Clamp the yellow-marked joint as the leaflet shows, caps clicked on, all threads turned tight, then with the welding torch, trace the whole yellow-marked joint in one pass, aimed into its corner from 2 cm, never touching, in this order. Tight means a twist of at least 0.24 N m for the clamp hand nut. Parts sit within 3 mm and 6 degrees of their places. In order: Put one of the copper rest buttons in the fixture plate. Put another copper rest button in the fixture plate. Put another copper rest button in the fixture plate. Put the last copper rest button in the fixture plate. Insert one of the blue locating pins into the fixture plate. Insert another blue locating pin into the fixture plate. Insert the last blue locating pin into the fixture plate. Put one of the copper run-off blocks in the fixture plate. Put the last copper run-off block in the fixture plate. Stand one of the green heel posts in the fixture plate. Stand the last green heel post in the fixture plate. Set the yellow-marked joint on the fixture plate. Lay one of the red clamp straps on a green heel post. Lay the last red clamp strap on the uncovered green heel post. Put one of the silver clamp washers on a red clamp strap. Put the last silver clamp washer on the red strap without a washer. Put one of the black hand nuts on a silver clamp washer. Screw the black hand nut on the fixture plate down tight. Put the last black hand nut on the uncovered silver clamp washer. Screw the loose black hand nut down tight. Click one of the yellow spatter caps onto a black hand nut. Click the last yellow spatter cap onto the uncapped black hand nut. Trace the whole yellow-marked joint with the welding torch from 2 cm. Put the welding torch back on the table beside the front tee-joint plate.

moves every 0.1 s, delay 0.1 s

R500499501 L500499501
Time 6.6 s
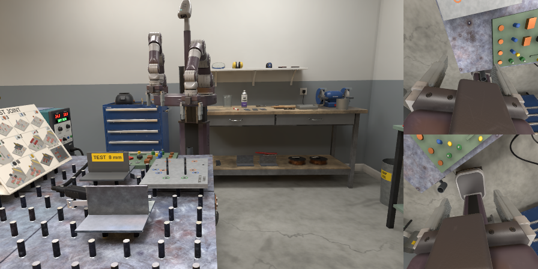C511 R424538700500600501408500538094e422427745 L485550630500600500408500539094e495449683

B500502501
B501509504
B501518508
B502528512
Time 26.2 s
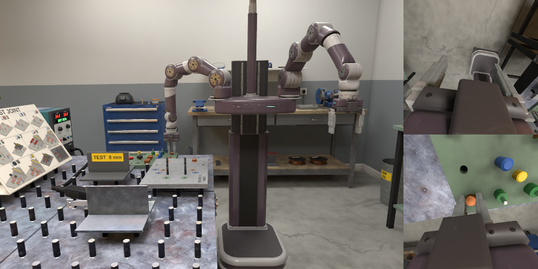C511 R452611672500600500400500503023e460485668 L640550517500600500400500503094e631449569

R501483499
R501480495
R501481488
R502485475
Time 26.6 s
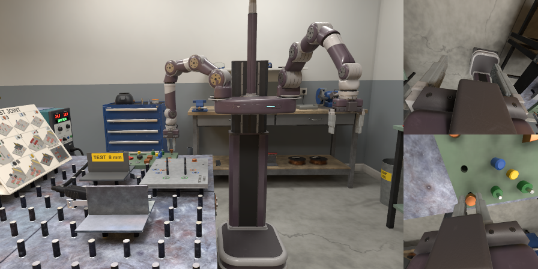C511 R452605670500600500400500503023e460479667 L640550517500600500400500503094e631449569

R503488462
R504489451
R504489444
R504489441
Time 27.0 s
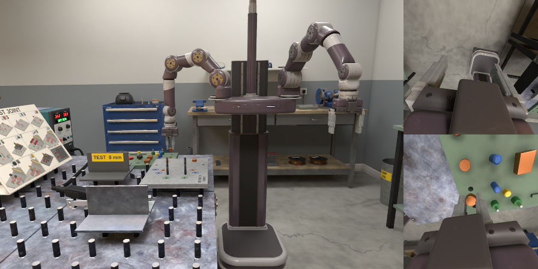C511 R453600654500600501400500503023e462474654 L640550517501600500400501503094e631449569

R504489441
R504489441498500500500
R504489442
R504490442
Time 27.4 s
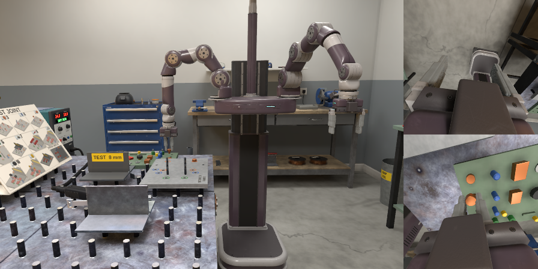C511 R453595630500600501400499503023e464469632 L640550516500600500400501503094e631449569

R505491442
R505495443
R504498447
R503500458
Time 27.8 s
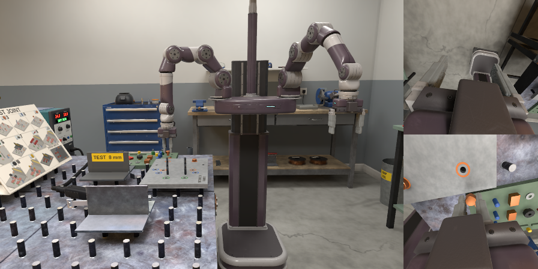C511 R454592606499600501400499503023e464466612 L640550516500600500400500503094e631449569

R503500471
R503500486
R502500496
hold
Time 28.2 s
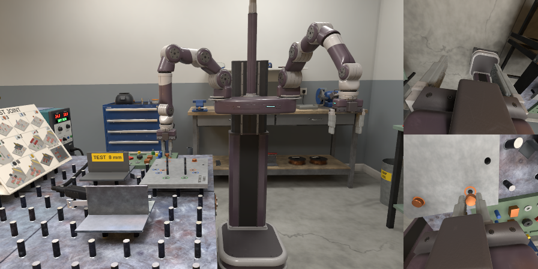C511 R455592596500600501400500503023e464466601 L640550516500600500400500503094e631449569

hold
hold
R501501501
R501503501
R500504501
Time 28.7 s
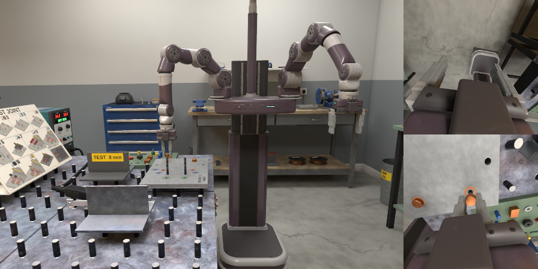C511 R455593596500600500400500503023e464466600 L640550516500600500400500503094e631449569

R500504501
R501505501
R500505500499500500500
R501504500
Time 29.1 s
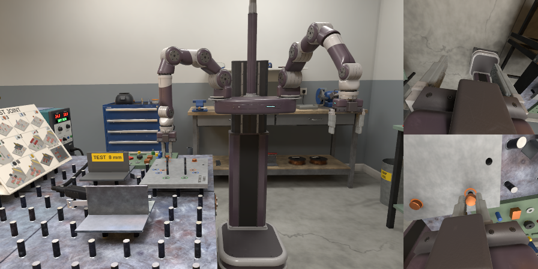C511 R455595596500600500400500503023e464468600 L640550516500600500400500503094e631449569

R501504501
R500504501
R501505501
R501505501
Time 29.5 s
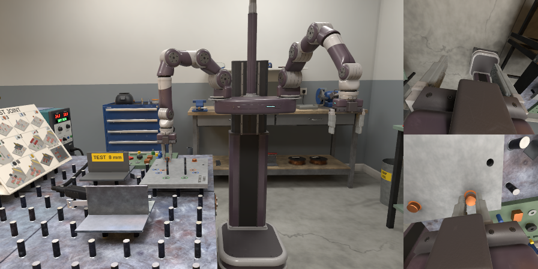C511 R455598596500600500400500503023e463471600 L640550516500600500400500503094e631449569

R500504501
hold
hold
R501499501
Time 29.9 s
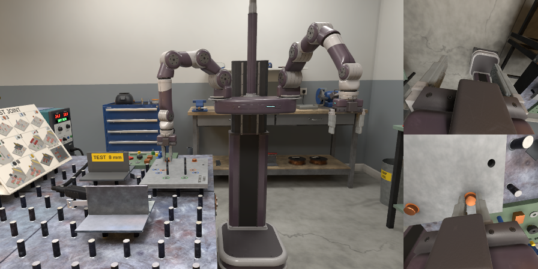C511 R455600596500600499400500503023e463473600 L640550516500600500400500503094e631449569

hold
hold
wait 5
R501499501500500500513
hold
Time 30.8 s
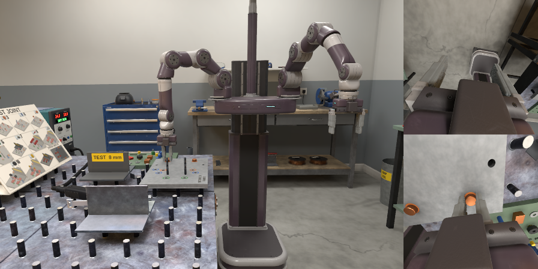C511 R455600596500600499400500503023e463473600 L640550516500600500400500503094e631449569

hold
hold
R501494501
R501486502
R500483508
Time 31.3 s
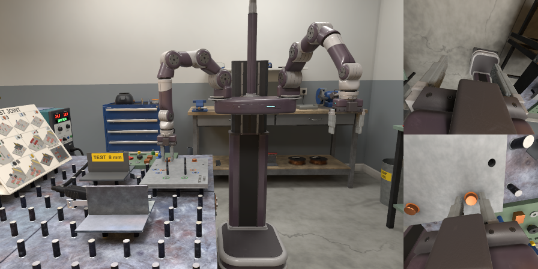C511 R455599596500600500400500503036e463472600 L640550516500600500400500503094e631449569

R498488517
R495497530500500500503
R493503543
R492508551501499500504
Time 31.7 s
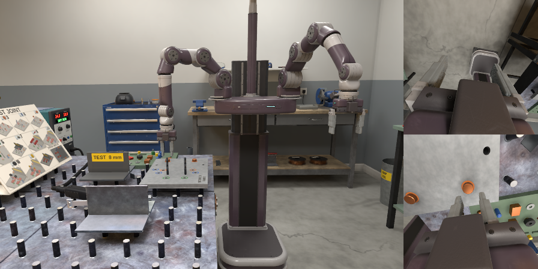C511 R454595602500600499400500503036e462468606 L640550516500600500400500503094e631449569

R491512553
R492514547
R494511535
R496507521
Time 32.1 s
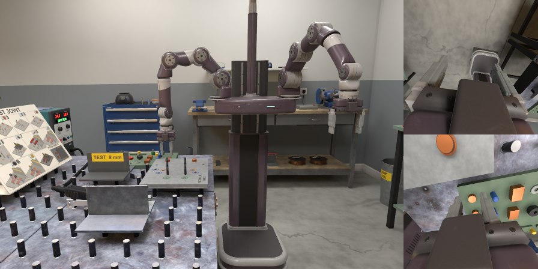C511 R451599623500600499400500502040e459473624 L640550517500600500400500503094e631449569

R498503509
R499500503
hold
hold
